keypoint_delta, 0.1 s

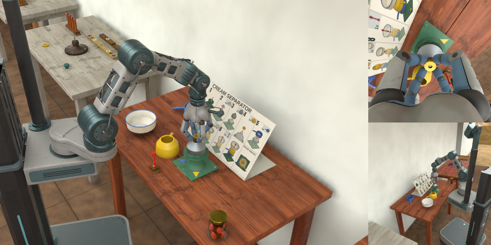R 49 1057 1404, 0 100 0, -93 0 -37, 27, tips 0 -22 157, 24 0 157, 0 24 157, -22 0 156. Base. Camera 1216, 0 58 82, 100 0 0

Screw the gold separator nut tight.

R500501500482499493519499508t500519487i468500479m500466478r531500479
